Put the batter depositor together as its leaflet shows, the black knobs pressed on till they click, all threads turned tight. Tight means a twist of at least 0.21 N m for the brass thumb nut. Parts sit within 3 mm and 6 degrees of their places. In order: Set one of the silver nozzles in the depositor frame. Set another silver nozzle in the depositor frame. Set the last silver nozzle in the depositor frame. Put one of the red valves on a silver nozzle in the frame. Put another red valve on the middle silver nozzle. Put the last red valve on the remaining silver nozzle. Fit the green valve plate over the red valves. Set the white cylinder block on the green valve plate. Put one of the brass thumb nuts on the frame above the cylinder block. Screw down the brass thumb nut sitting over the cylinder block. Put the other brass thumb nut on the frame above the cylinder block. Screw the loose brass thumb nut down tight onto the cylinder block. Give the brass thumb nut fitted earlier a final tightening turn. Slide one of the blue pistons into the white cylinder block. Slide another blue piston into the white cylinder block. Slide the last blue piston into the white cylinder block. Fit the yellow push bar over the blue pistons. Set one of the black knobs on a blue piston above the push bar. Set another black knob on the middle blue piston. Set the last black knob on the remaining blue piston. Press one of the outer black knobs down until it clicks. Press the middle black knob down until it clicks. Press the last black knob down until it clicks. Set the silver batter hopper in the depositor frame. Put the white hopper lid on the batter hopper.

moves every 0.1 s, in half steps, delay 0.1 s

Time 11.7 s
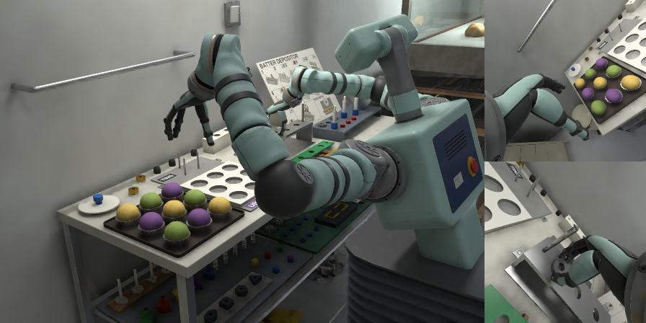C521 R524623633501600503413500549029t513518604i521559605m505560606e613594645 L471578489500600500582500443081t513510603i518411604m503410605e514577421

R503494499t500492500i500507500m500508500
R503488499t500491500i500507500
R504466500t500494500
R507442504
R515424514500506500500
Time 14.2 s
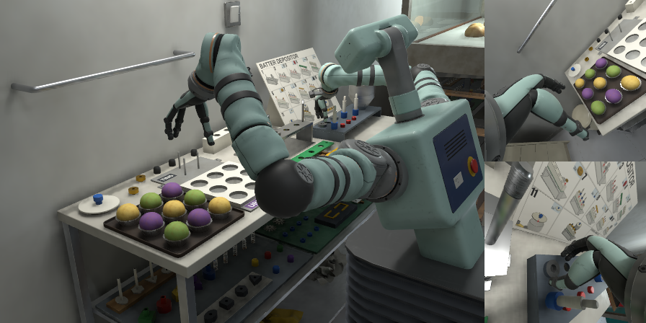C521 R571628684510599502482500598045t513511604i520568605m506569606e645585644 L471578489500600500582500443081t513510603i518411604m503410605e514577421

hold
hold
R501496498
hold
hold
R499496497
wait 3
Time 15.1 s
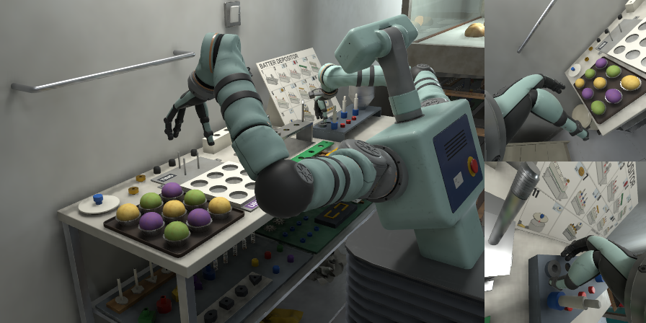C521 R570628684510599502482500598045t513511604i520568605m506569606e644585644 L471578489500600500582500443081t513510603i518411604m503410605e514577421

R501508498
R501516498
R503518499
R503514499
R501506498
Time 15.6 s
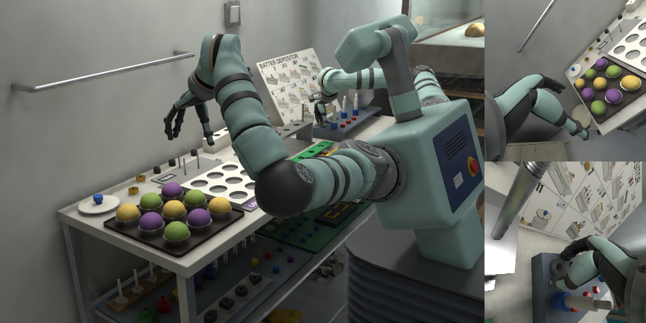C521 R570632684510599502482500598045t513511604i520568605m506569606e644586645 L471578489500600500582500443081t513510603i518411604m503410605e514577421

R501500498
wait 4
R503498499
hold
Ri501500500
hold
Ri501501500
Rt500503500i500497500m500497499
Rt500505500i500495500m500495500
Rm500495500
Rt500504500i500495500m500495500
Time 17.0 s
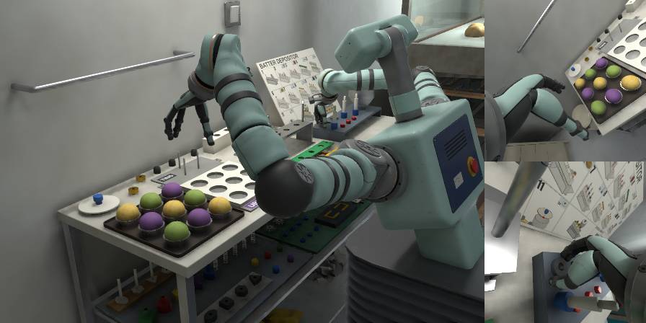C521 R570633684510599502482500598041t513513604i520566605m505566605e644587645 L471578489500600500582500443081t513510603i518411604m503410605e514577421

Rt500504500i499500500m500495500
Rt500504500i500501500m500495500
Rt499504500m500495500
Rt499504500m500495500
Rt500502499i500498500m500498499
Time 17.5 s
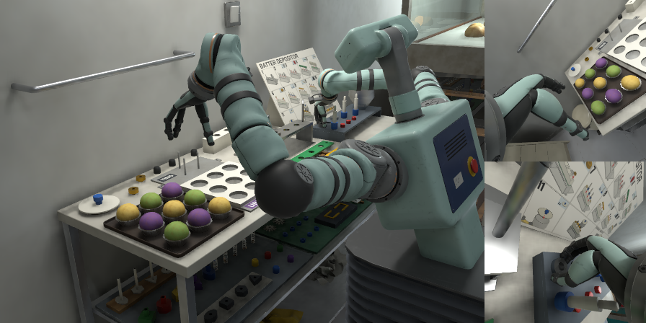C521 R570633683510599502482500598031t513518605i520564605m505559606e644587645 L471578489500600500582500443081t513510603i518411604m503410605e514577421

Rt501508498i499495499m500496498
Rt501514497i499492499m500494497
Rt501514497m500493498
R503494499t501514497m499491498
R503476499t500512498i500497500m499492498
R501454498t500509498i500498500
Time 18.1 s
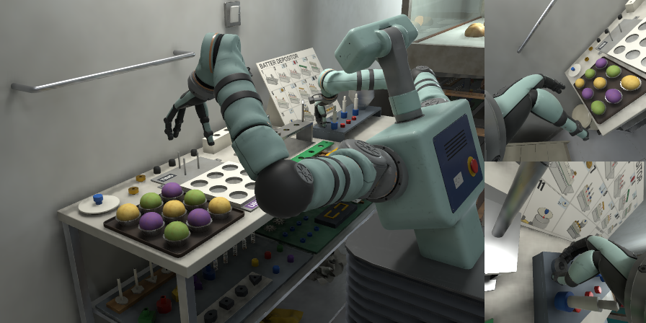C521 R570632684510599502482500598027t514520604i520560605m506559605e645587645 L471578489500600500582500443081t513510603i518411604m503410605e514577421

R501434498m500493498
R499420497
R495408493t500511497i500497499m500492497
R487400486500498500500t500512497i500496499m500491497
R479400476500486500500t500514497
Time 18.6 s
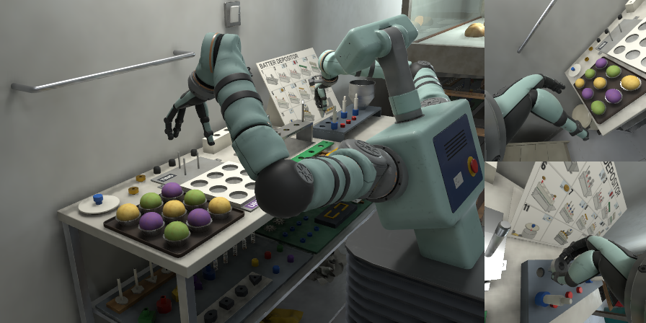C521 R570614683510599502482500598027t514520604i520560605m505559606e643582644 L471578489500600499582500443081t513510603i518411604m503410605e514577421

R470406464500472500500
R456426449501466498500
R442446436501464498500
R433468428500462500500
R431484425499464502500
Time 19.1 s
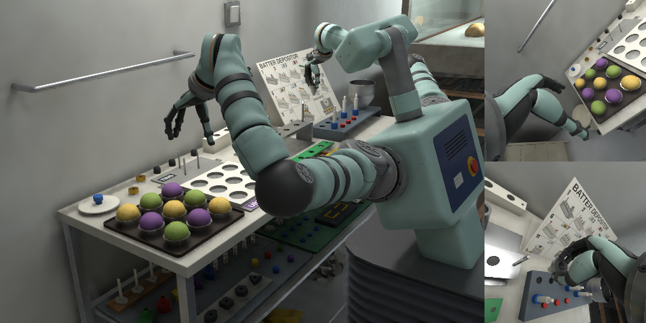C521 R559592672510599505458500591027t514520604i520560605m505559605e634576644 L471578489500600499582500443081t513510603i518411604m503410605e514577421

R431496425499464502500
R434510427500464500500
R442534433500464500500
R451558446499466502500
R467574465499478502500
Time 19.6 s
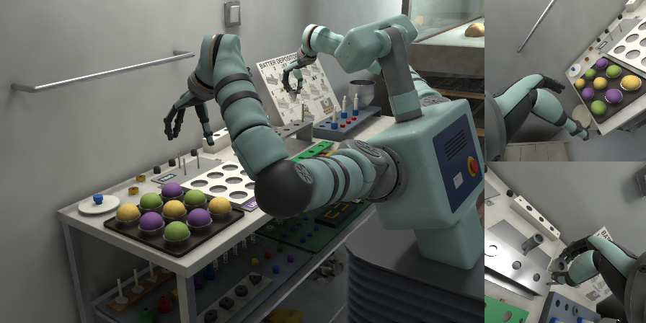C521 R539595652508599508429500570026t514520604i520560605m505559606e621578644 L471578489500600500582500443081t513510603i518411604m503410605e514577421

R484576479
R494564490t499511497i499497500
R500546496t499509498i499498500m500493498
R501524498
R503506499
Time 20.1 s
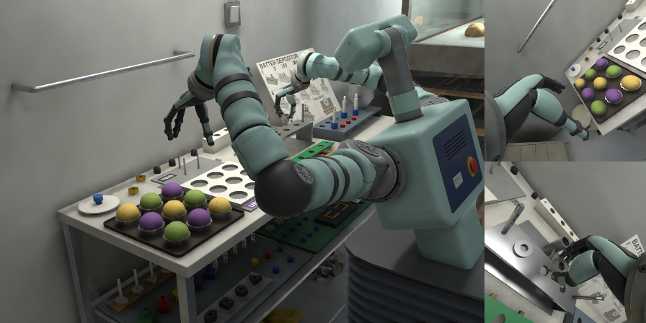C521 R534613646507599509422500563027t513520604i520560605m505559606e620587646 L471578489500600500582500443081t513510603i518411604m503410605e514577421

hold
hold
hold
R503498499498500503500
R504504498497500505500
R505512499
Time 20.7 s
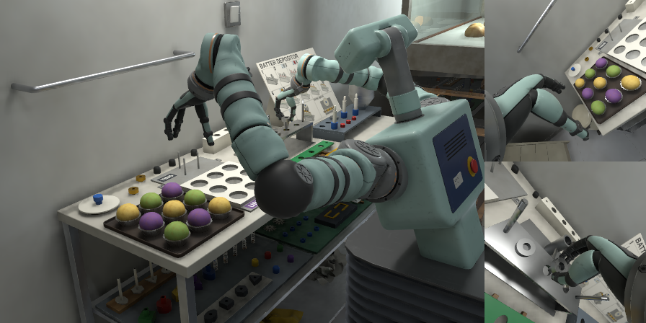C521 R534615646506600508423499563027t513520604i520560605m505559606e620588646 L471578489500600500582500443081t513510603i518411604m503410605e514577421

R504520498
R503524499
R501524498
R501520498
R503512499
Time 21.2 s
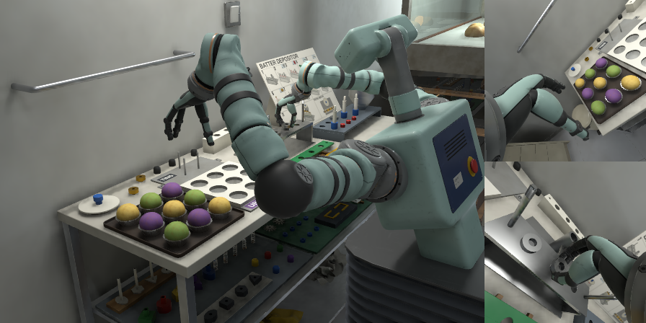C521 R534621645505600507423499563027t513520604i520560605m505559606e622591646 L471578489500600500582500443081t513510603i518411604m503410605e514577421

R503504499
R503500499
hold
Rm500492497
Rt500508498m500494498
Rt500503500i500499500m500498500
R502502501t500499500i500501500m500501500
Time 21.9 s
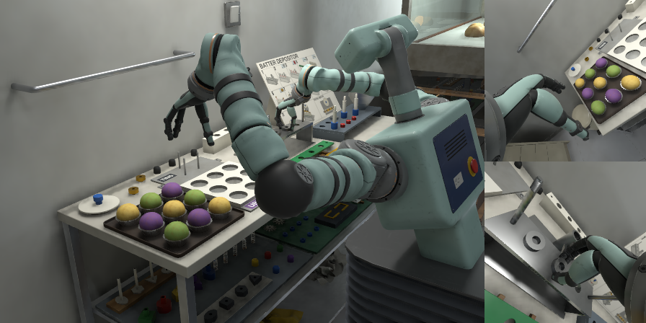C521 R534623645505600507423499563027t513520604i520560605m505559605e622592646 L471578489500600500582500443081t513510603i518411604m503410605e514577421

Rt500499500i500502500m500501500
R503500499t500498500i500503500m500502500
Rt500497500i500503500m500502500
Rt500493500i500506500m500506500
R504496500t500490500i500509500m500507499
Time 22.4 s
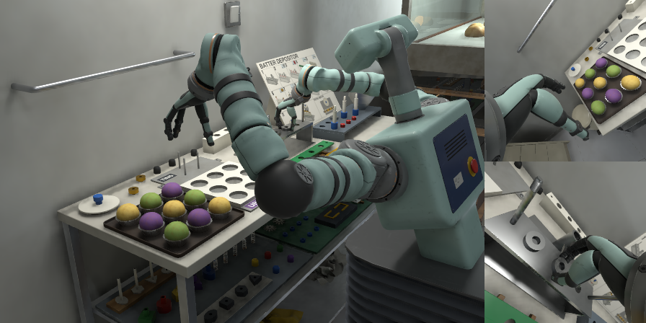C521 R534623645505600507423499563031t513519604i520562605m505562606e622592646 L471578489500600500582500443081t513510603i518411604m503410605e514577421

R504490500t500489500i500510500
R502462501t500494500i500506500m500502500
R505432503t500499500i500499500
R513412510t500502500
R524406523502502501500
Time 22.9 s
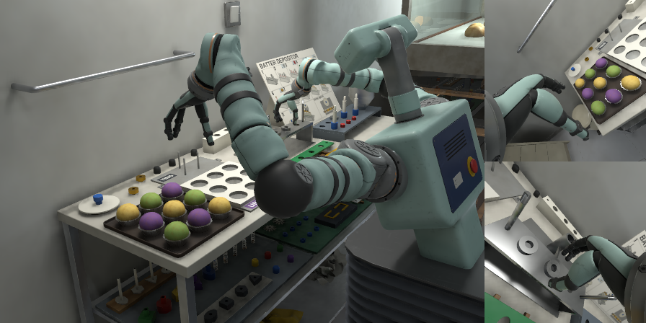C521 R534615646505600507423499563049t512508604i520571605m505568605e622589646 L471578489500600500582500443081t513510603i518411604m503410605e514577421

R541422545502504501500
R556448563500506500500
R566478573500506500500
R570502578501506498500
R571512581501508498500
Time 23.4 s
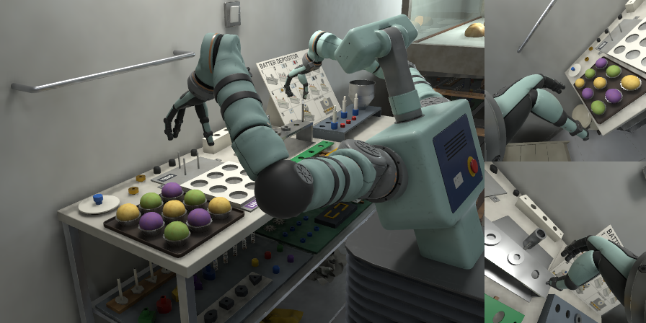C521 R546599659504600507425498566045t513510604i520569605m505568606e632582645 L471578489500600500582500443081t513510603i518411604m503410605e514577421

R569516580500508500500
R568516577501506498500
R570516578501506498500
R570518578501508498500
R568520577501508498500
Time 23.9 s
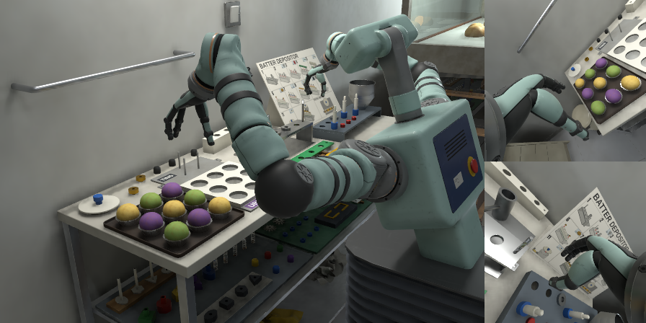C521 R565603682506600507429499571045t513510604i520569605m505568606e647583643 L471578489500600500582500443081t513510603i518411604m503410605e514577421

R566528573500508500500
R562542569500508500500
R551560555501506498500
R539574541
R523572525
